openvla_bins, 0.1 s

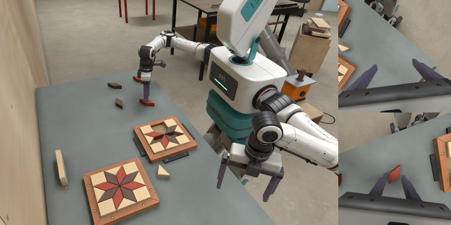R -122 -86 1307, -5 79 61, -1 61 -79, 52. L 224 238 732, -4 79 62, 95 22 -22, 128. Base. Camera 1657, 4 -79 -62

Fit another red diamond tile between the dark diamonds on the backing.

128 131 131 128 128 128 104 128 128 128 128 128 128 255 128 128 128
